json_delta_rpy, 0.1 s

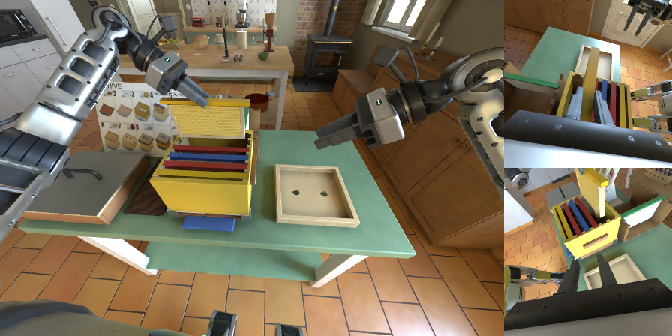R 435 -90 300, 13 75 -64, 99 -17 0, 32. L 528 204 322, 8 -75 -66, -100 -10 0, 20. Base. Head 9 46. Camera 120 13 513, 69 11 -72, 15 -99 0

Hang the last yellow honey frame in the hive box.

{"left": {"position": {"x": -0.2, "y": 0.8, "z": -12.3}, "grip": 0.00}}
